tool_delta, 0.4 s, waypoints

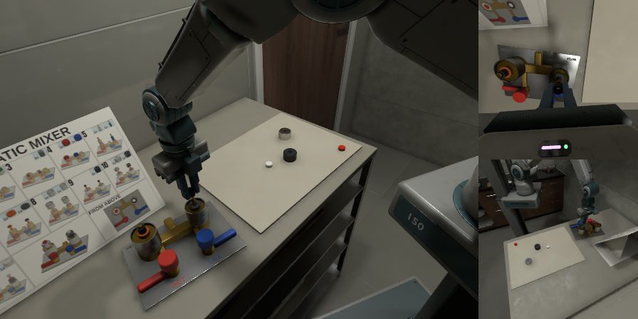R -149 443 453, -1 100 0, 69 1 73, 17. Base. Camera 571, -5 62 78, 100 8 0

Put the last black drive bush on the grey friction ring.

R501501517500500500483 B500500500
